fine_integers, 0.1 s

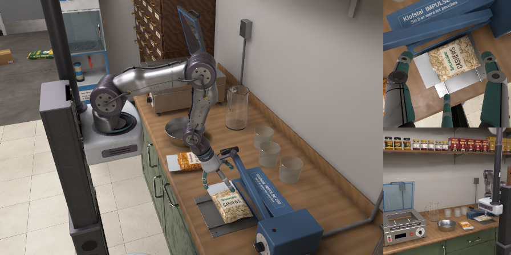R 399 -139 127, 45 -19 -87, -75 -62 -25, 119, tips 0 -69 123, 59 34 123, -59 34 123. Camera 0 -934 939, 28 79 -55, 94 -33 0
39914,-13929,12725,-26834,13555,-7759,11930,0,-6857,12321,5924,3420,12327,-5926,3421,12326

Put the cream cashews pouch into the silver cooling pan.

40699,-16424,10181,-27009,14796,-5175,11930,0,-6853,12323,5919,3417,12329,-5919,3417,12329
